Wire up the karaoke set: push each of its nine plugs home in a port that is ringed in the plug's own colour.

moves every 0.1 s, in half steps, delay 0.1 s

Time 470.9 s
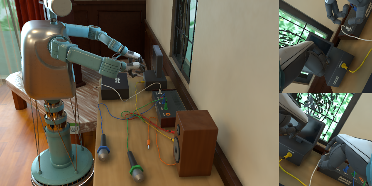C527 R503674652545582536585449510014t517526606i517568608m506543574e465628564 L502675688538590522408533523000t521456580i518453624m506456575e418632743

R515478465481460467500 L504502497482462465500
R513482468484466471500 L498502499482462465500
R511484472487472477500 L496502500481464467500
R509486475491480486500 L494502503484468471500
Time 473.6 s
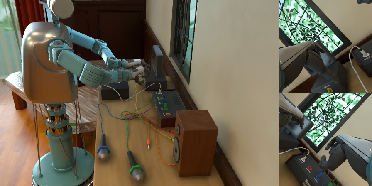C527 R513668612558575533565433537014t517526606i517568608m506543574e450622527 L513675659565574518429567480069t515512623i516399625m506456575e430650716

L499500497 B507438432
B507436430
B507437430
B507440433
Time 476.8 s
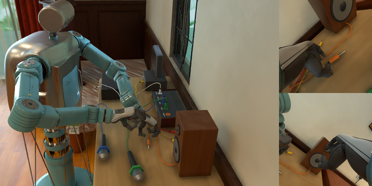C527 R503668499566574506574433507014t517526606i517568608m506543574e407621444 L515710534499599486400500505016t517475606i517433608m506457574e468652612

Lt501500500i500501500m501500500
Lt501499500i500498500m500500501
hold
L500504491500498500500t500499500i500499500
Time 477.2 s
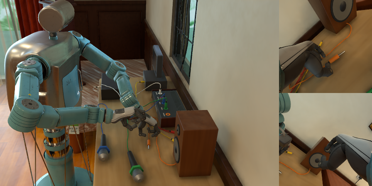C527 R503668499566574506574433507014t517526606i517568608m506543574e407621444 L515710534499599486400500505014t518474606i517433607m506457574e468652612

L501510482
L500518475
L502522476
L501524482498500499500
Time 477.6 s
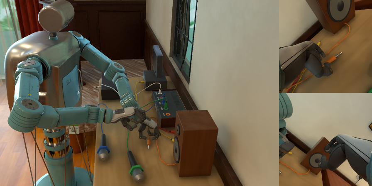C527 R503668499566574506574433507014t517526606i517568608m506543574e407621444 L515713530499599486400500504014t518473606i517433607m506457574e467652607

L499524488t500498500i500502500
L498520495t500495500i500505500
L499514497
Li501505500
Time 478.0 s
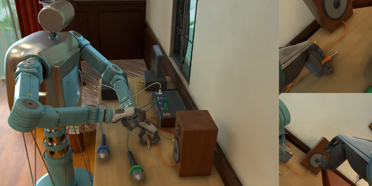C527 R503668499566574506574433507014t517526606i517568608m506543574e407621444 L515717528500599486400500504009t518470606i518435608m506457574e464653603

Li501505500
Lt500498500
Lt500498500i500505500
Lt500501500i499500500
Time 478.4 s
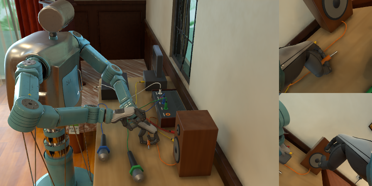C527 R503668499567574506574433507014t517526606i517568608m506543574e407621444 L515717528500599486400500504004t518468606i518441608m506457574e463653603

Lt501496498i501505498m500500499
Lt501490495i502509494m500500497
Lt502486493i503513492
Lt501487494i502512493m500500497
Lt501486494i503513493m500500497
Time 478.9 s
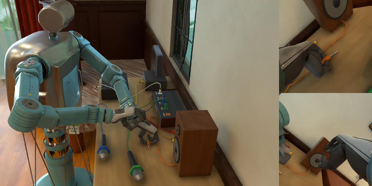C527 R503668499566574506574433507014t517526606i517568608m506543574e407621444 L515718528500599486400500504001t518466605i519442606m506457571e463653603

L500498500t501485493i503515492m500500497
L502482501t502483491i504517490m500500497
L503460504503500499500i504518490m500500497
L504442505515504494500t502486493i503515492m500500497
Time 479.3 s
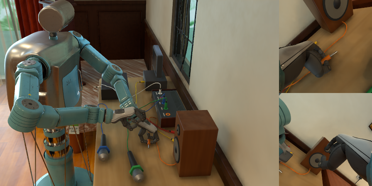C527 R503668499566574506574433507014t517526606i517568608m506543574e407621444 L515715528500599486400500504001t518465605i518442607m506457567e464653603

L507434508526510489500t501490496i502511495m500500497
L509430512537514486500t501493497i502509496m500500497e517452482
L514430524545516484500i502509495m500499498e515448481
L520434531549518481500t501492496e513452484
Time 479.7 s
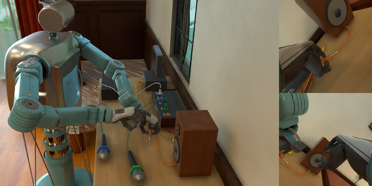C527 R503668499566574506574433507014t517526606i517568608m506543574e407622444 L518700533510599510401508514002t518466606i519442608m506456563e468643601

L523438537549518481500e510458490
L526446544549518481500e513464498
L531452548549518481500e511476506
L532460554549518481500e510490515
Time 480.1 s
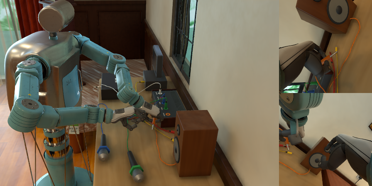C527 R503668499566574506574433507014t517526606i517568608m506543574e407621444 L523689541524589537405514529002t518466606i519442608m506456563e470637600

L530464557549518481500e511498522
L529470561549518481500e512506532
L529476564549518481500e513516539
L529484568549518481500e513522548
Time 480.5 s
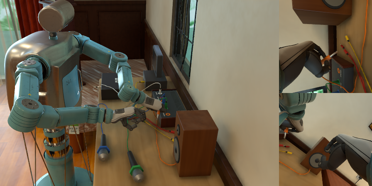C527 R503668499567574506574433507014t517526606i517568608m506543574e407621444 L530681554542567561412514546002t518466606i519442608m506456563e472636605

L527492572549518481500e510526553
L529500573549518481500e509524555
L531510569547516480500
L535520557541514483500
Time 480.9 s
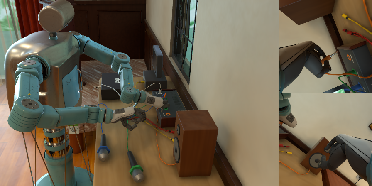C527 R503668499566574506574433507014t517526606i517568608m506543574e407622444 L537679571560532573421506562002t518466606i519442608m506456563e475642618

L534526541534512487500
L531530526522508494500
L526526514
L515516506
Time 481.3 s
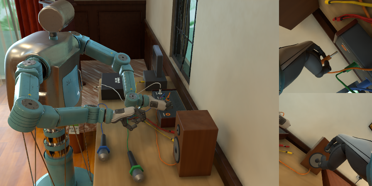C527 R503668499566574506574433507014t517526606i517568608m506543574e407621444 L544683577566516574425499567002t518466606i519442608m506456563e475643621

L506506501498500499500
hold
hold
L496512500501500494500
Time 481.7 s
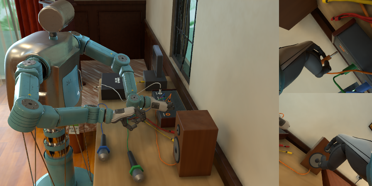C527 R503668499566574506574433507014t517526606i517568608m506543574e407621444 L545684577566516574425500567002t518466606i519442608m506456563e475644620

L494522499499500488500
L495522497
L498516499
L500514500
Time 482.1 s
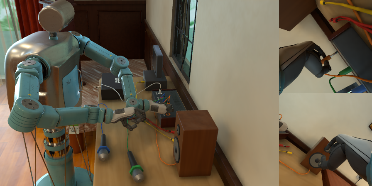C527 R503668499566574506574433507014t517526606i517568608m506543574e407621444 L544688577566513574426504567002t518466606i519442608m506456563e473648618

L500514500
L500508500
hold
L500500500
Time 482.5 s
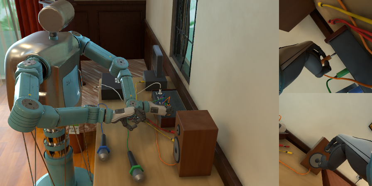C527 R503668499566574506574433507014t517526606i517568608m506543574e407621444 L544690577566513574425504567002t518466606i519442608m506456563e472649618

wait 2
L500510500
L500520500
L498520499t501493497i501510494m500499500
L497518501t502492497i502511493
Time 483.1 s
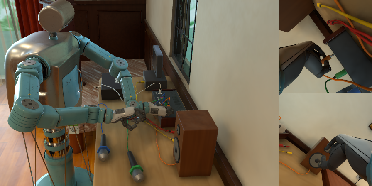C527 R503668499566574506574433507014t517526606i517568608m506543574e407621444 L544692577566513574425504567002t517466606i519442608m506456563e471650617

L497516501500500500500t502490496i503512492
L497516501t502487494i503514491
L495518502t502485492i500516489
L495522502t503484491i500517488
